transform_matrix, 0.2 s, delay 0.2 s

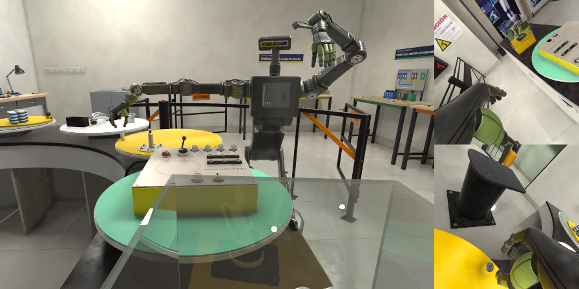R 224 -897 181, -1 0 -100, 36 -93 0, 32, tips 15 23 124, 24 70 126, 6 70 125, -10 40 66, -22 39 59. L 475 95 504, 0 0 -100, -100 0 0, 96, tips 15 12 123, 21 -106 124, 4 -106 125, -13 -107 122, -28 -104 102. Base. Camera 1629 -287 464, -96 -4 -27, -4 100 0
right matrix: 0.932 0.361 -0.008 0.224 0.361 -0.932 -0.003 -0.897 -0.009 0.000 -1.000 0.181; gripper: 0.032; thumb: 0.015 0.023 0.124; index: 0.024 0.070 0.126; middle: 0.006 0.070 0.125; ring: -0.010 0.040 0.066; little: -0.022 0.039 0.059
left matrix: 0.001 -1.000 0.001 0.475 -1.000 -0.001 0.002 0.095 -0.002 -0.001 -1.000 0.504; gripper: 0.096; thumb: 0.015 0.012 0.123; index: 0.021 -0.106 0.124; middle: 0.004 -0.106 0.125; ring: -0.013 -0.107 0.122; little: -0.028 -0.104 0.102
base: 0.000 0.000 0.000

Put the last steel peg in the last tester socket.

right matrix: 0.932 0.362 -0.010 0.226 0.361 -0.932 -0.005 -0.896 -0.011 0.001 -1.000 0.180; little: -0.021 0.039 0.060
left matrix: 0.001 -1.000 -0.001 0.477 -1.000 -0.001 0.001 0.095 -0.001 0.001 -1.000 0.503
base: 0.001 0.000 0.000
